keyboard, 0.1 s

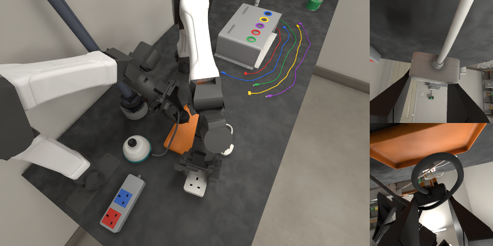R -37 497 301, 78 53 -33, 42 -5 91, 50. L 24 531 104, -21 67 -71, 94 -6 -33, 59. Camera 1413, -2 88 48, 100 3 0

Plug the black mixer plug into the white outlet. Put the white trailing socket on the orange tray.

R> a8 r7 s6 q3 x10 L> a1 f5 w13 i1 e4 x5
